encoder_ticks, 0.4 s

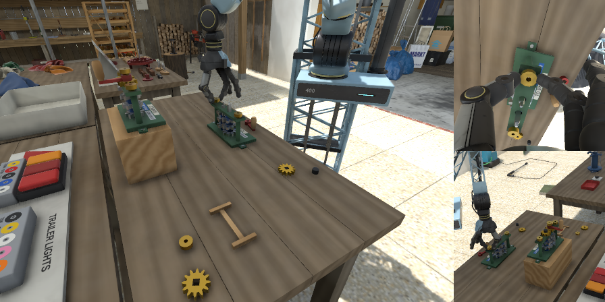R joints 6 28 -60 127 36 44 119, 333 -411 136, 0 0 -100, -87 50 0, 24, tips 0 -26 176, 30 96 176, 0 21 178, -30 95 176. Torso joints 451. Base. Camera 1179 -36 436, -79 -31 -52, -36 93 -2
2117,2370,1366,3492,2460,2548,3405,24,0,-26,176,30,96,176,0,21,178,-30,95,176,451,0,0,2048

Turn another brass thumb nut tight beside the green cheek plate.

2177,2327,1451,3493,2388,2517,3127,29,0,-29,176,30,96,176,0,25,178,-30,95,176,451,0,0,2048
